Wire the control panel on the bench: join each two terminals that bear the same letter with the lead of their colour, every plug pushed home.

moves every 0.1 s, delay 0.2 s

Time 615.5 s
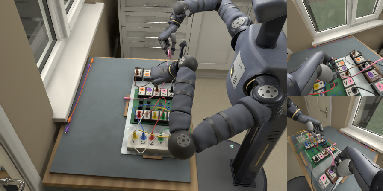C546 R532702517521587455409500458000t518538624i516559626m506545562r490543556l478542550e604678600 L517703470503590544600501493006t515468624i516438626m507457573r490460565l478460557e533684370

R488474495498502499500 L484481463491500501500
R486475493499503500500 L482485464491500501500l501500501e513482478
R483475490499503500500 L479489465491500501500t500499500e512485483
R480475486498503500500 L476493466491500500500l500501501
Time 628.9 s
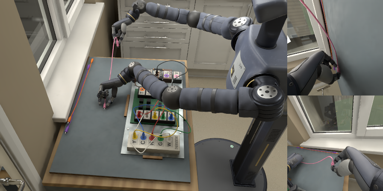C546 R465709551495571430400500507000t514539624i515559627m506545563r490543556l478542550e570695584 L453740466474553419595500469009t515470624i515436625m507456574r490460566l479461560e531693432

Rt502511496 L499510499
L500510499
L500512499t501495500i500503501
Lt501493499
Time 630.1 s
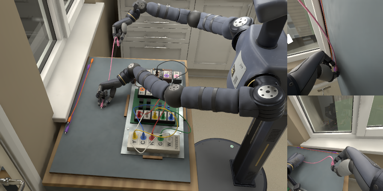C546 R466709551495571430400499507000t514539624i515559627m506545563r490543556l478542550e570695584 L451741466472552419595502469002t514464624i515439627m507456574r490460566l479461559e532694434

L502501498m500500497r500500497
L502495498m500500497r500500497l501499498
L501490498m500500497r500500497l500500498
L500491499t502489497i502513496m500500497r500500497l500500498
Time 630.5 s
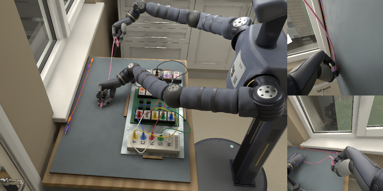C546 R465709551495571430400500507000t514539624i515559627m506545563r490543556l478542550e570695584 L451741466473553419595501469000t515462623i515440626m507456570r490460562l479461556e531694433

Lt501493498i501507498m500500497l500500498
Lt502493499i501505499m500500497r500499498
Lt502493498r499498499l500499499
Lt502491498i501507498
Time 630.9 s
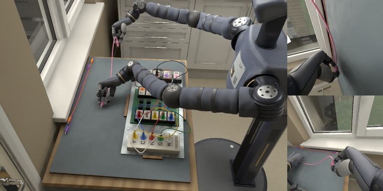C546 R465709551495571430400500507000t514539624i515559627m506545563r490543556l478542550e570695584 L452738466474553419595500469000t514464624i516442626m507456566r491460559l479461553e531692432

L501503500t501490497i501509497m500499499l500499499
L501507500i501511497r500499499l500499499
L500510500t501490497
L500510500m500500499r500499499l500499499
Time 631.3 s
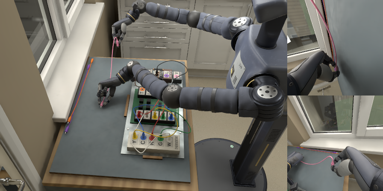C546 R465709551495571430400500507000t514539624i515559627m506545563r490543556l478542550e570694584 L452739466474553419595500469000t515464624i516441626m507456564r490459558l479459552e531693432

hold
L501505500t502487495i502512496r500499499
L500500500t502485495i502515495
L500494500t502483494i503517494
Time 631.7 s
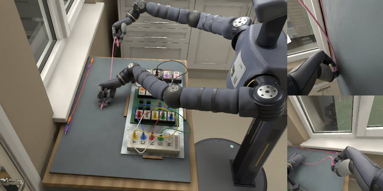C546 R466709551495571430400500507000t514539624i515559627m506545563r490543556l478542550e570694584 L452741466474553419595501469000t515464624i516441626m507455563r490458556l478458551e532694433

L500488500t502482493i503519493
L500486500t502488496i502512496
L500491499t502490497i502510497
hold
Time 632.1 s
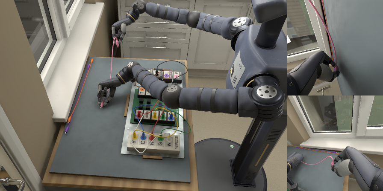C546 R465710551495571430400500507000t514539624i515559627m506545563r490543556l478542550e570695584 L452738466474553419595500469000t515463624i516442626m507455563r490457556l478458551e531693432

L500500500
hold
hold
Rt503511496i502488496
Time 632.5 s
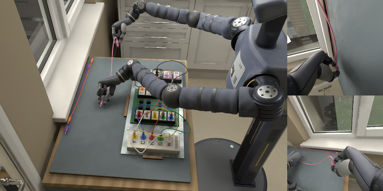C546 R465709551495571430400500507000t514539624i515559627m506545563r490543556l478542550e570695584 L452736466474553419595500469000t515464624i516442626m507455563r490457556l478458551e530692431

L500499500
R500497500 L500496500501500500500
R501492501 L501492501502500500500
R501487502501499500500 L502486502504500499500
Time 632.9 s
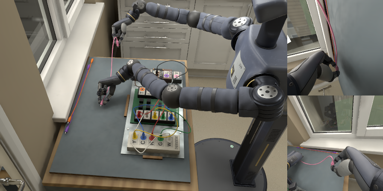C546 R465709551495571430400500507000t515539624i515559627m506545563r490543556l478542550e570695584 L452736466474553420595500469000t515464624i516442626m507455563r490457556l478458551e530692431

R502484503501498500500 L503480503506499498500
R504486502501497500500 L504475503508498498500e494484490
R507490501502496500500 L507472504511498498500
R509496499502495501500 L510471504513498498500
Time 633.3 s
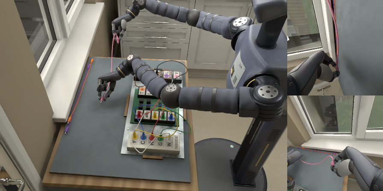C546 R466704552496572430400500505000t516539624i515559627m506545563r490543556l478542550e569692584 L453729467476559423595500470000t515464624i516442626m507455563r490457556l478458551e529689429

R510501497502495501500 L511472502515498497500e493484481
R511505497503495500500 L511473502515498497500e494480480
R512505497503495500500 L512474502515498497500e495484481
R514505495502495500500 L514475502515498496500t502489496i501509497e497492481
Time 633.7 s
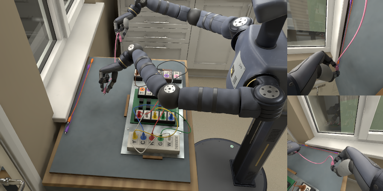C546 R470703552500574433400499498000t516539624i515559627m506545563r490543556l478542550e570692585 L457718469480575437596503473000t515464624i516442626m507455563r490457556l478458551e526682421

R515503494502495501500 L515476502515498496500e498494481
R517500491503494501500 L517479501515497497500t502488495i501510496
R520497488503494500500 L519482500516497497500t501489497i501510497
R523494486502495500500 L522485499516498497500
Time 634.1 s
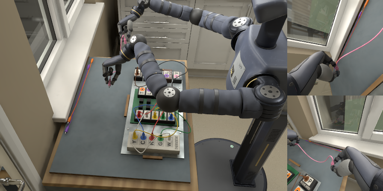C546 R476705550505577436400498490000t516539624i515559627m506545563r490543556l478542550e574692587 L463707471485588455597504476000t515463624i516441626m507455563r490457556l478458551e524677413

R526491484502495500500e516492510 L525488499515498497500t502487496i502512496
R527489483502494500500t501512496i502487496 L526489499515498496500t502489496i502512496e501503478
R527489483502494500500 L526489499515498496500t502487495i502514495e501497477
R527490483502495500500t501511496i502488496 L526489499515498496500t502484494i502515495e502502478
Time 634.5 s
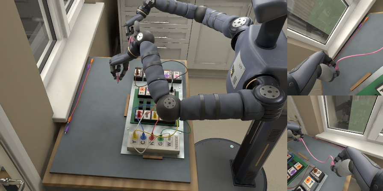C546 R487702543510579440402499482000t516539624i515559627m506545563r490543556l478542550e580691591 L474702472490597477598505481000t515463624i516441626m507455563r490457556l478458551e524679404

R527491483503495501500t501513495i502486495 L526490499515498497500t502482493i503517494e503509481
R529492482502495501500t502516494i503484494 L527494499515498497500t503480492i504519493e504514483
R530495482502494500500t502518493i503482494 L529497500515498496500t502482493i503517494e504515485
R532501482502494500500t502520492i503480493 L532501501515498496500t502489496i501511496
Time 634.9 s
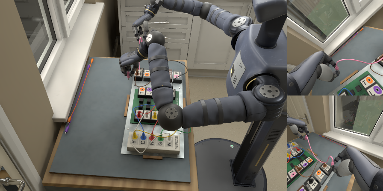C546 R499698536513582444403498475000t515539624i516559626m506545563r490543556l478542550e586687594 L485697472495600499599505485000t515462624i516441626m507455563r490457556l478458551e524680395

R533504482502494500500t503521491i504478492 L533505502515498496500t502490497i499510497
R535506481502495500500t502519492i503480492 L534508503515498497500t503489496i501511496
R536508481503495500500t501506498i501489496m500500499 L535510503515498497500t503490497i501510497
R536510481503495500500t501507498i500487495 L535511503515498496500
